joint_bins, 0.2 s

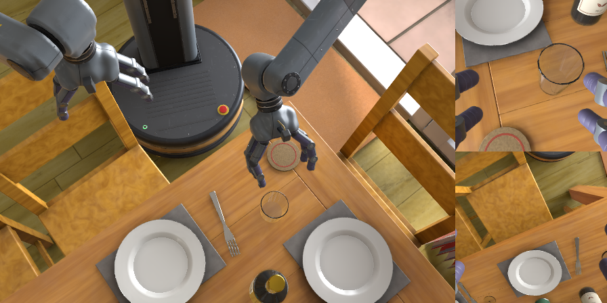R joints 138 50 -116 100 -59 98 135, 510 -162 389, 0 0 -100, 0 100 0, 151, tips 22 -87 176, 22 87 176, -22 87 176, -22 -87 176. L joints 112 57 -118 113 -123 60 -17, 678 202 135, 65 8 -76, 10 -99 -2, 109, tips 22 64 176, 22 -64 176, -22 -64 176, -22 64 176. Torso joints 603. Camera 989 -24 1282, -32 8 -94, 24 97 1

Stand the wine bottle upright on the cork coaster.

128 128 128 128 128 128 128 255 128 128 128 128 128 128 128 128 128 128 128 128 126 107 136 118 113 139 151 184 128 128 128 128 128 128 128 128 128 128 128 128 128
